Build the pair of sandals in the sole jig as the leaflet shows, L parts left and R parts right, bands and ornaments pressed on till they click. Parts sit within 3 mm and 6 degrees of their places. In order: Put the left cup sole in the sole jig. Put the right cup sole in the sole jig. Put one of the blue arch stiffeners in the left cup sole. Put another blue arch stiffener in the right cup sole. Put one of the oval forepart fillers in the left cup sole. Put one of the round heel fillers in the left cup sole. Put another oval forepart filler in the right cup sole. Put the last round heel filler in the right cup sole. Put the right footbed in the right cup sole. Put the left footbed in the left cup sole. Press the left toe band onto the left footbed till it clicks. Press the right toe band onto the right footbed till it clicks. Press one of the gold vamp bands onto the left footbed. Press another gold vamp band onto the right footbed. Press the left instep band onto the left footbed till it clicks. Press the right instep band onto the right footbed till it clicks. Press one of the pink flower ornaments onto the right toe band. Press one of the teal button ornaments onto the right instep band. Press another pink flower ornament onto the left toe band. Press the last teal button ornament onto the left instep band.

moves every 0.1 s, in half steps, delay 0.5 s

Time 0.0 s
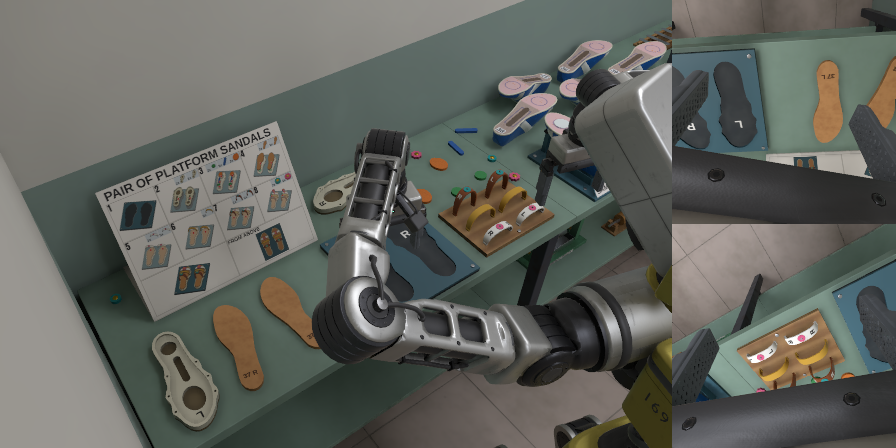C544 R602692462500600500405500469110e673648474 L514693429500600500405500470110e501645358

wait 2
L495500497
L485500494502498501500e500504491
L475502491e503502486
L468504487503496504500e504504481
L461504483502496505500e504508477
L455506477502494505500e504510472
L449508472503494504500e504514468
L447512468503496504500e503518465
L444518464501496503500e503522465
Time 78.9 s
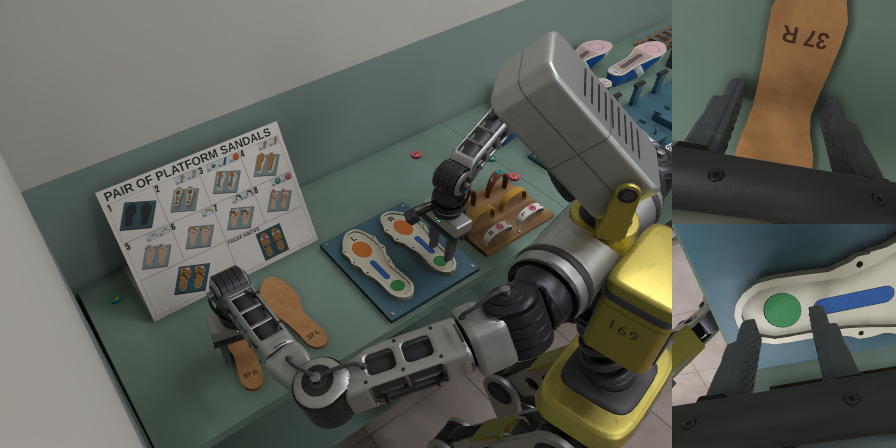C544 R552754485500600500443500582041e603677531 L446764426500600500407500464051e490703369

R506498506500494500500 L499490502
R515492513500484500500 L499474502502500501500
R532484525500470500500e540484518 L514460512
R546476537500456500500e557474521 L542456528500498500500
R556470547500446500500 L571466549500496500500e496488503
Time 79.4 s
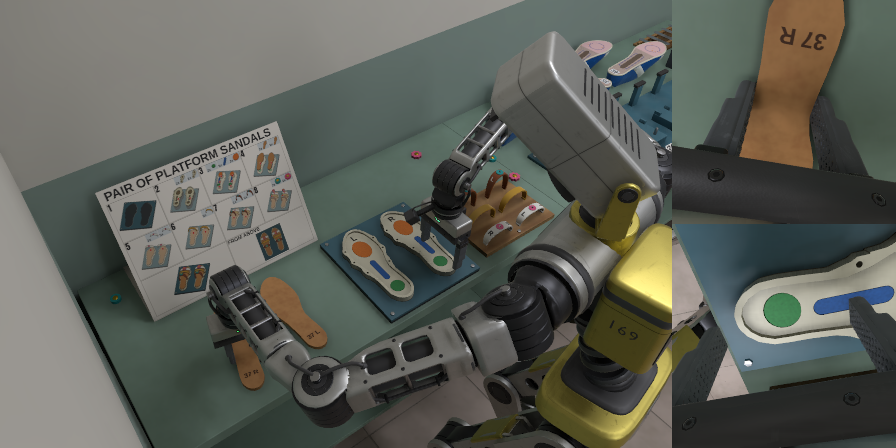C544 R552754485500600500443500582096e603677531 L447764426500600499407500464044e490703369

R562468553500440500500 L590480564500494500500
R565466555500436500500 L601490573500492500500
R566468553501434498500 L606496573501494498500
R565466555501434498500 L604498572501494498500
R565466555501436498500 L603498574501492498500
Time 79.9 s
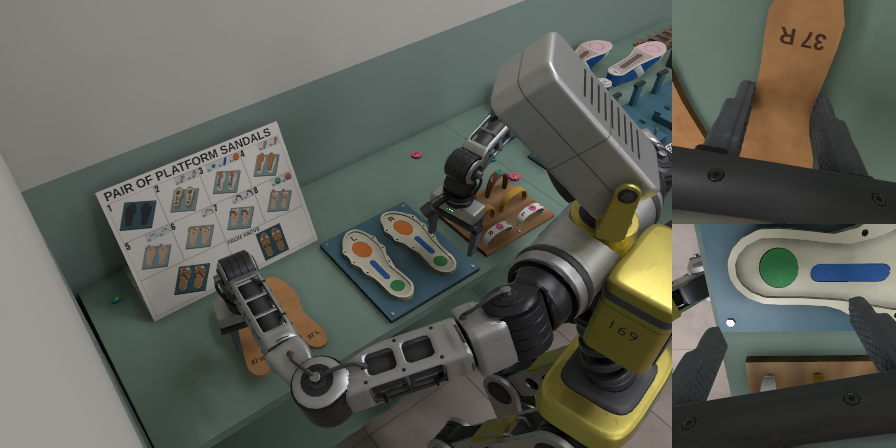C544 R561749492499600500420500560096e615673536 L455756432499600500407499463044e490700368

R566466553500436500500 L603498574500492500500
R566466553500434500500 L603498574500494500500
R563468551501436498500 L604498572500494500500
R558472548501440498500 L604498572501494498500e514514586
R548476541501450498500 L603498574501494498500e520510591
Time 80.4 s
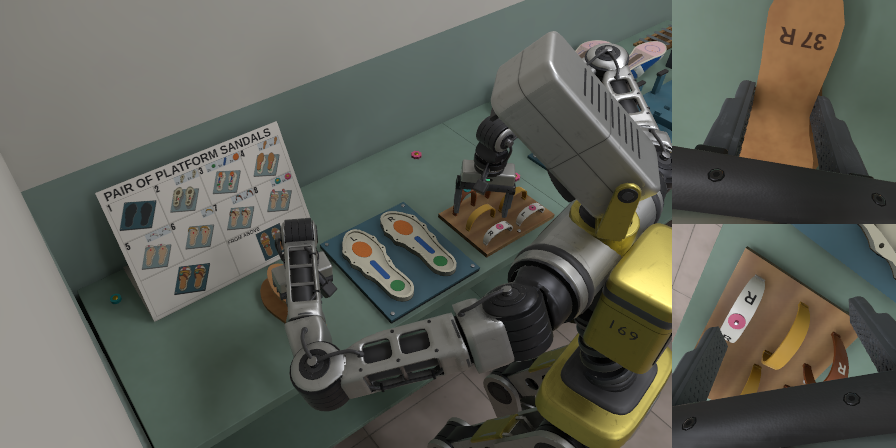C544 R579740507500600500400500505096e643671539 L483754451500600500410500457044e489705379

R535482531501464498500 L603496574500492500500
R520488518501478498500 L599496569500492500500
R508496507 L592498565501494498500
L575498554503496499500e534498570
L555498540502496501500e521484548
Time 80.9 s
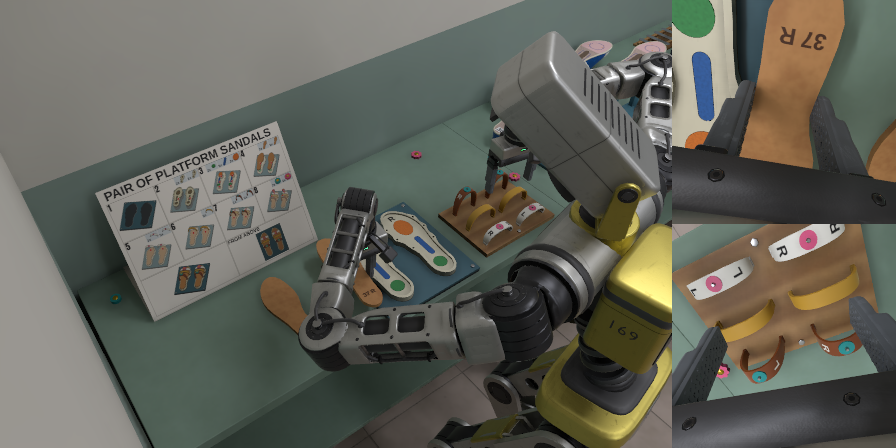C544 R595731520500600500412499452096e666675533 L511754471500600500413500451044e492710402

R500500500 L533500523e510480531
hold
L502500501
hold
hold
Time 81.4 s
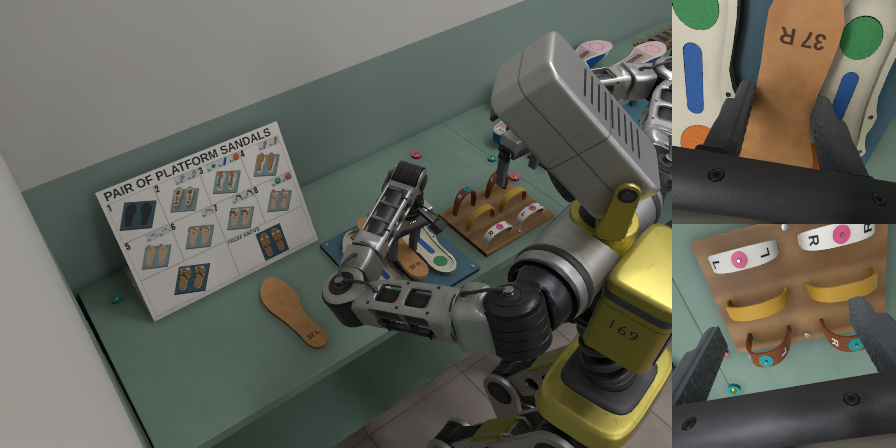C544 R598730522500600500418500443096e669675532 L533753486499600500416499447044e502710422

L515500511
L532502520498502499500
L550504530
L552508534500502500500
L539514524
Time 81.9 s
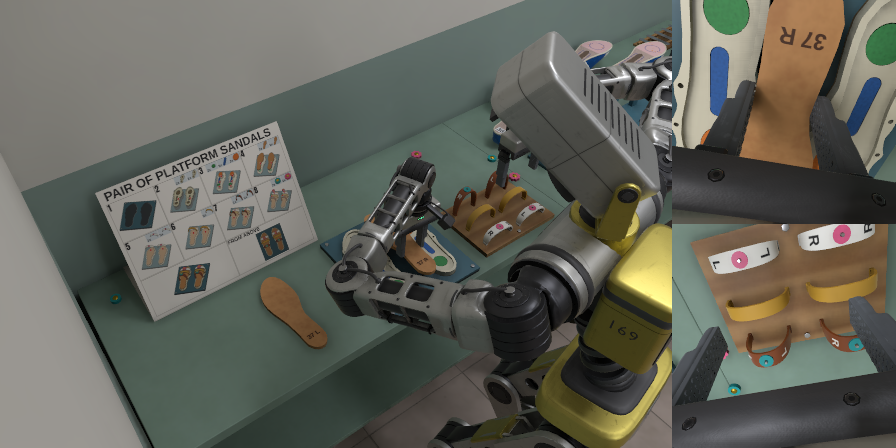C544 R598730522500600500417500444096e669675532 L535753487500600500416500446044e502709424

L519520511501502498500
L505520503
L501518503
hold
hold
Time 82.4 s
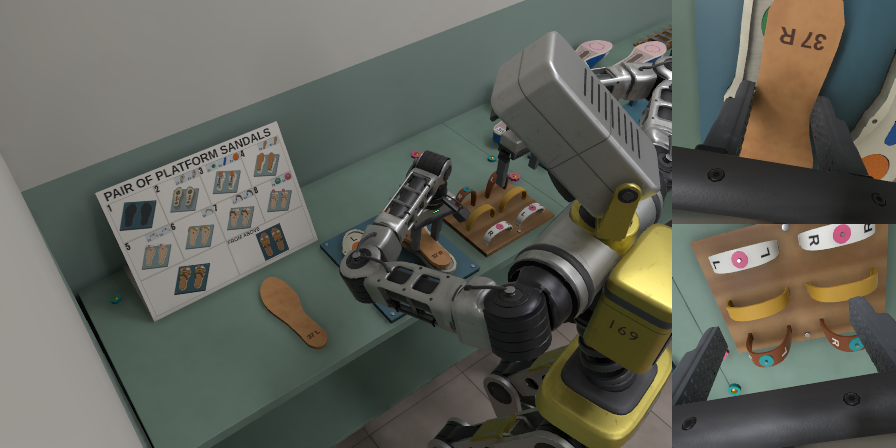C544 R598730522500600500417500444096e669675532 L546755494500600499415499448044e509710433

hold
L501500498500500500512
hold
hold
hold
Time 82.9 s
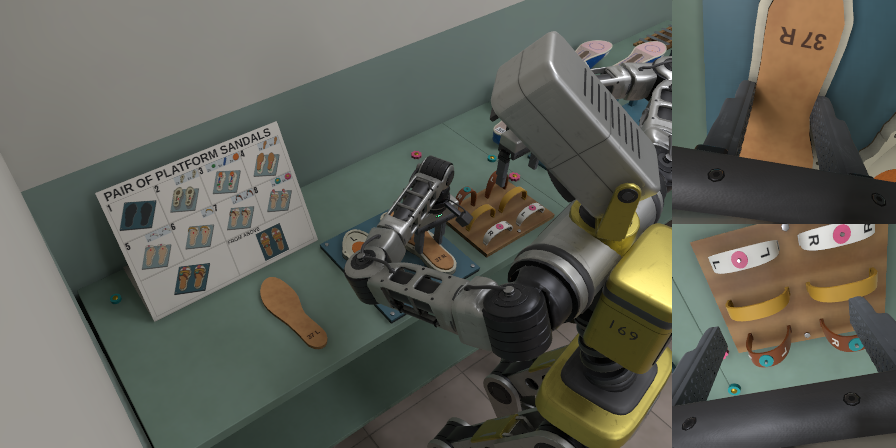C544 R598730522500600500417500444096e669675532 L546759495501600500415500448044e510711433

L500490500
L499474502
L483470490
L455480470500498500500
L426492452500496500500
L410500440500494500500
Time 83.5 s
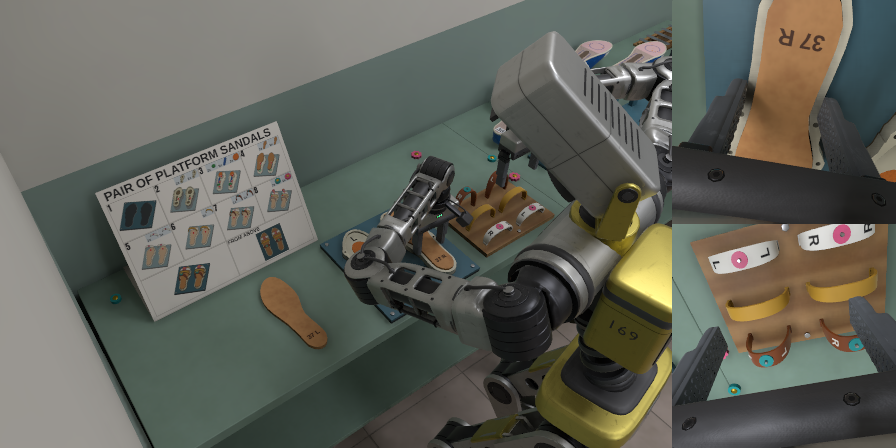C544 R598730522500600500417500444096e669675532 L546758494501600499415500448056e510711433

L403502436500494500500e447492415
L401504435500494500500e452488414
L401502435499494502500
L404504435499494502500
L402504434500494500500
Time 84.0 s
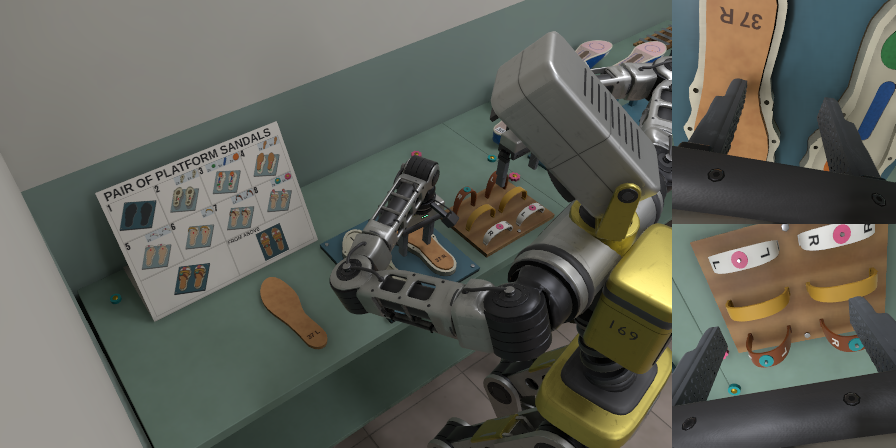C544 R598730522500600500417500444096e669675532 L532753485501600500416500446056e501710421

L401504435498494499500
L401502435498494499500
L401502435500494500500
L406502438
L414502445499496502500e497480448
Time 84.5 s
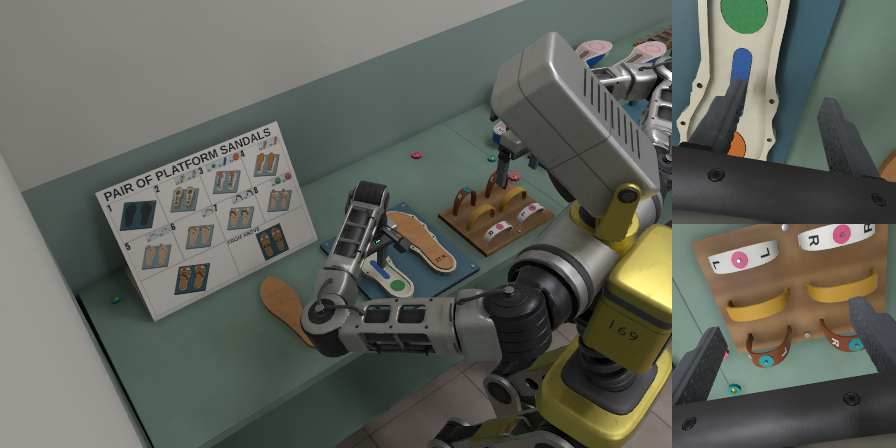C544 R598730522500600500417500444096e669675532 L506754468500600500419500441056e491707398

L431502455499496502500
L450502467499496502500
L471502479
hold
L498500499
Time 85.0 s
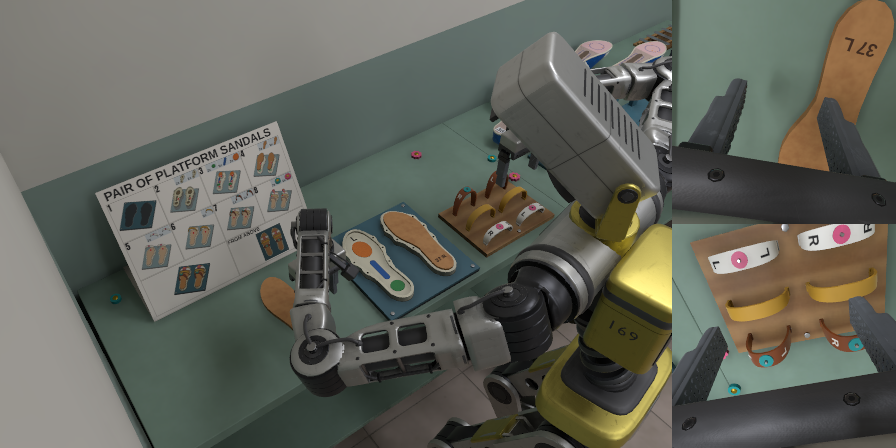C544 R598730522500600500417500444096e669675532 L480755451501600500422500438056e488703380

hold
hold
L500510500500500500504
L503520499
L503530499
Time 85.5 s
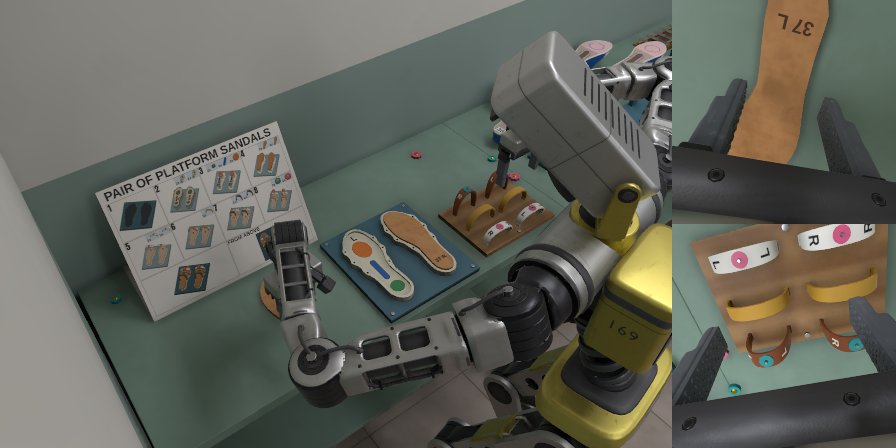C544 R598730522500600500417500444096e669675532 L473755447500600499423500436056e488702376

L500534500
L500532500
L500526500
hold
L500504500
hold
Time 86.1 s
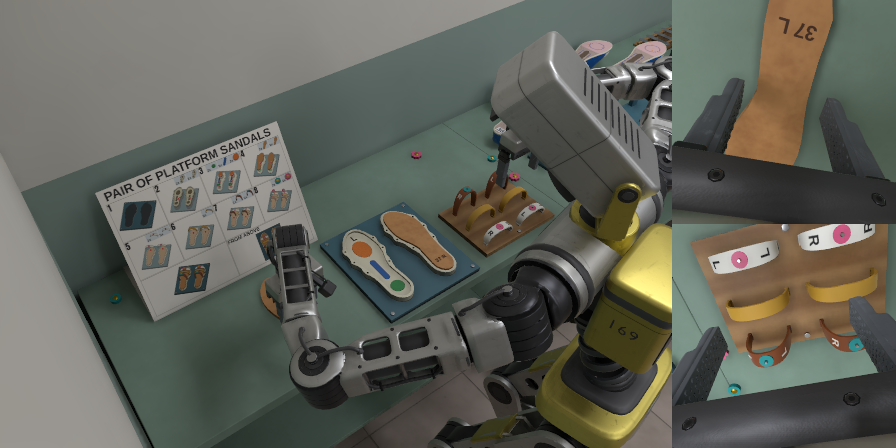C544 R598730522500600500417500444096e669675532 L473760446500600499423500436060e489704376

hold
L500500500500498500479
hold
hold
hold
R499502497 L500496500
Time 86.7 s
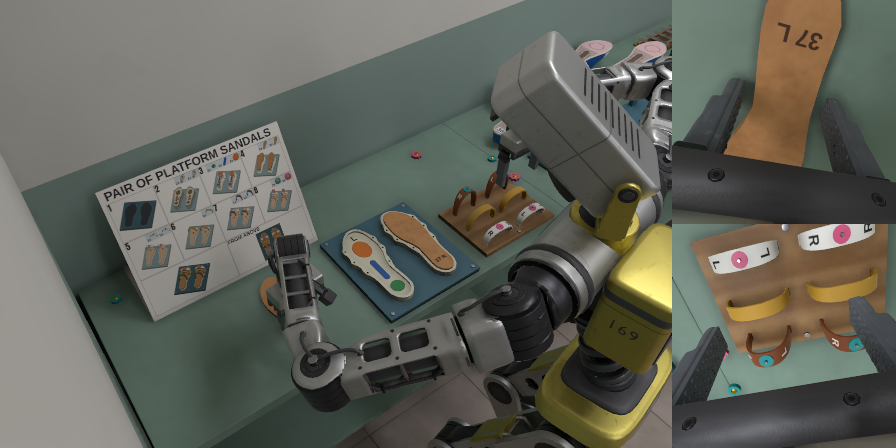C544 R598730522500600500417500444096e669675532 L473764446500600499423500436060e489705377

R493510487 L500482500
R487522474 L503466502500502500500
R478536458 L520458513
R471548445e448490519 L542458528500502500500
R470554439 L565470543500504500500
R473554446 L581482552500506500500e498502545
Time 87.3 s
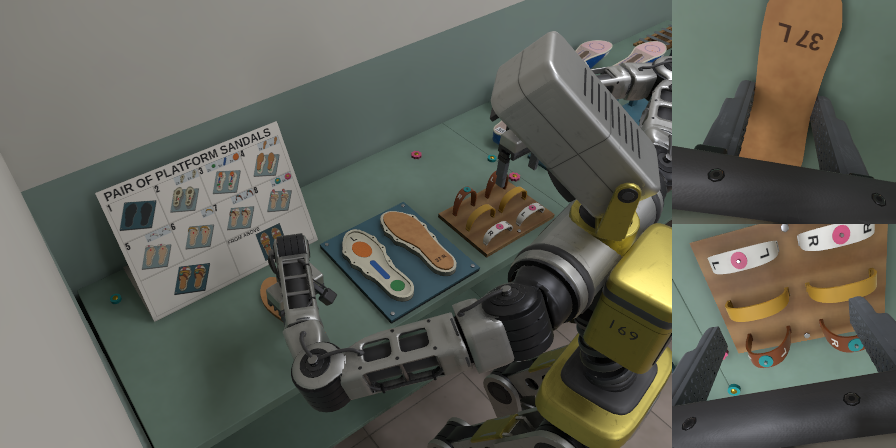C544 R597731521500600500417500444096e669675532 L473763446500600499423500436045e489705376

R483548461 L590490557e501506556
R491536479 L590492557500504500500e505512560
R496518491499500502500 L581494552501504498500e507512557
L568496543501504498500e508508551
R500500500 L550498533
